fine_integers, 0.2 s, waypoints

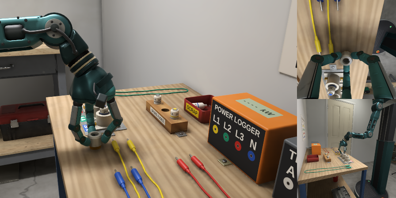R 489 11 28, 0 0 -100, -95 32 0, 28, tips 0 -24 152, 19 11 152, -18 11 153. Base. Camera 502 -589 347, 17 92 -36, 98 -17 3
48927,1094,2832,18331,-25500,20,2773,0,-2356,15167,1891,1092,15201,-1828,1055,15254,0,0,0

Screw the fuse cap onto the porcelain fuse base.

48930,1095,3625,18334,-25502,24,1311,0,-1351,14782,491,292,14600,-406,300,14531,0,0,0
